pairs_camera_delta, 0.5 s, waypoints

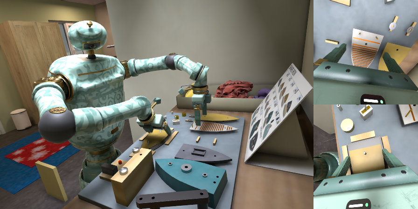R 11 126 843, 38 57 73, 88 3 -48, 94. L 210 61 848, 13 94 32, 45 -34 82, 110. Base. Camera 1226, -13 -94 -31

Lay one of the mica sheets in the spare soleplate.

R: rotation rx=-0.4 ry=-0.1 rz=+0.4 grip=+10 | L: position x=+7 y=+34 z=+9 rotation rx=-0.4 ry=+0.5 rz=+0.2 | base forward=+0 left=+0 turn_left=+0.0
